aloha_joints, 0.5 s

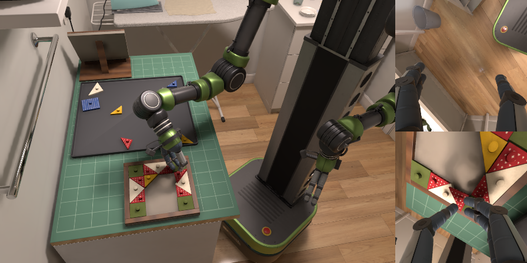R joints 2 14 87 57 -103 98, 534 -109 59, -7 26 -96, 6 -96 -27, 10, tips 0 -14 145, 12 13 146, -12 13 147. L joints -10 -43 135 0 -109 28, 213 240 21, 36 24 -90, -89 -20 -41, 126, tips 0 75 145, 12 -74 147, -12 -74 147. Torso joints 658. Base. Camera 895 369 870, -47 -50 -73, -76 64 5
[-0.183, -0.751, 2.348, -0.001, -1.897, 0.490, 1.00, 0.000, 0.075, 0.145, 0.012, -0.074, 0.147, -0.012, -0.074, 0.147, 0.032, 0.249, 1.517, 0.995, -1.796, 1.718, 0.08, 0.000, -0.014, 0.145, 0.012, 0.013, 0.146, -0.012, 0.013, 0.147, 0.658, 0.000, 0.000, 0.000]

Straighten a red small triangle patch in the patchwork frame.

[-0.183, -0.751, 2.348, -0.001, -1.897, 0.490, 1.00, 0.000, 0.075, 0.145, 0.012, -0.074, 0.147, -0.012, -0.074, 0.147, 0.022, 0.247, 1.488, 0.982, -1.773, 1.700, 0.08, 0.000, -0.014, 0.146, 0.012, 0.014, 0.146, -0.012, 0.013, 0.147, 0.658, 0.000, 0.000, 0.000]
